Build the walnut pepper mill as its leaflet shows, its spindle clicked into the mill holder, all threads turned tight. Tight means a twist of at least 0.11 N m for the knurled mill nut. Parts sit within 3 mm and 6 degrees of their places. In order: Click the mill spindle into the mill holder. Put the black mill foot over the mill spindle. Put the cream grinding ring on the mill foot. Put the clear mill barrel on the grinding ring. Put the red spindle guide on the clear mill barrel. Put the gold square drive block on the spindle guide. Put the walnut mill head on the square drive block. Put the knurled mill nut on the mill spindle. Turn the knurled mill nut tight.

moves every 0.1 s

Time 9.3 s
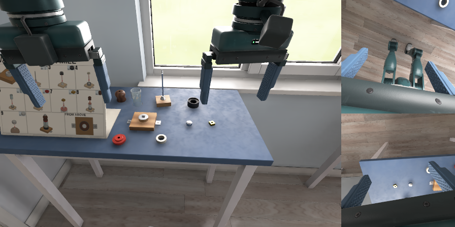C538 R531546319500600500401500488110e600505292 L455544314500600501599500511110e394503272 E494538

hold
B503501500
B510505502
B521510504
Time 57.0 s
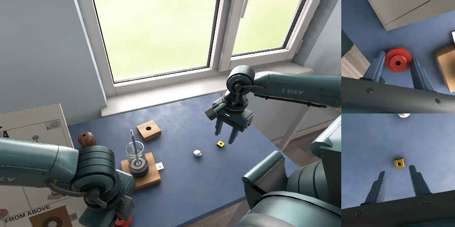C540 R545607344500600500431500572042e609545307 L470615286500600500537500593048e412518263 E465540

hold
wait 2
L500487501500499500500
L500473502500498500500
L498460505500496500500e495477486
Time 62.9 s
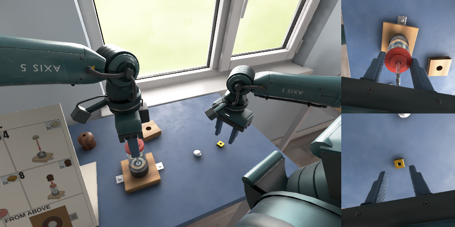C540 R545607345500600500431500572042e609545307 L476585318501600500470500595047e426509266 E465540

L500500500500501500500
hold
hold
hold
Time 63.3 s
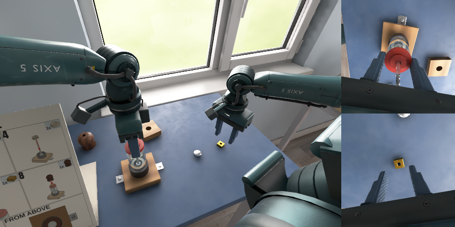C540 R545607344500600500431500572042e609545307 L476586318501600500471500596047e426509266 E465540

hold
L500499500500499500500
L500502500500493500500
L500505500500487500500
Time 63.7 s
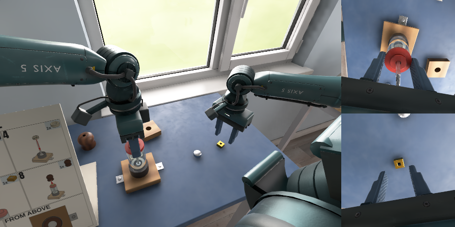C540 R545607345500600500431500572042e609545307 L476586318501600500464500593047e427509266 E465540

L500507500500495500500
L500507500500509500500
L500507500499517500500
L499508500499518500500
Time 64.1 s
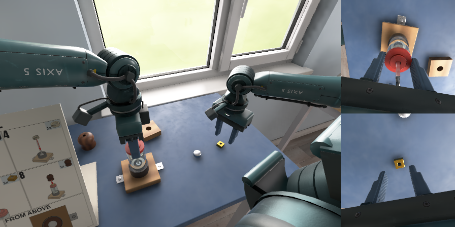C540 R545607345500600500431500572042e609545307 L476587318500600500475500597047e426510267 E465540

L500508500500508500500
L500508499499493500500
L500508499499484500500
L500508499499482500500
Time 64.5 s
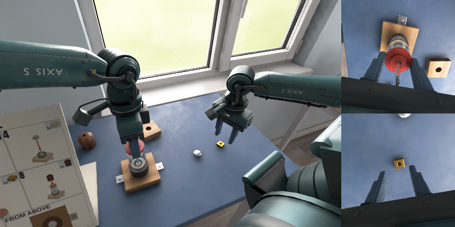C540 R545607345500600500431500572042e609545307 L476587318500600501465500594047e426510267 E465540

L500508499499493500500
L500508499499507500500
L499508499499510500500
L499508499500506500500
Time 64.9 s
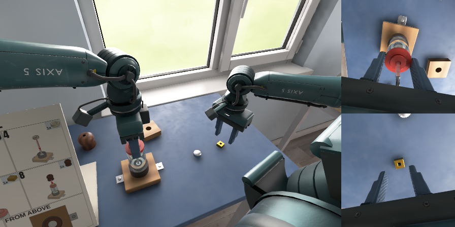C540 R545607345500600500431500572042e609545307 L476587318500600501469500595047e426510267 E465540

L500508499
hold
L500507499498501499519
L500505499
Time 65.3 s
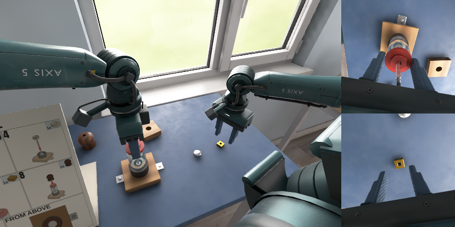C540 R545607345500600500431500572042e609545307 L477587318501600501470499595053e426510267 E465540

L500502500
L499501503
hold
L500498499500500500500
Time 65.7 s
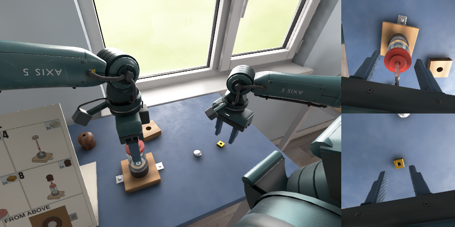C540 R545607345500600500431500572042e609545307 L476587318501600500471500596066e426511267 E465540

hold
R500501500 L500499500
R498508500 L500490500
R496518499500499500500 L500476500
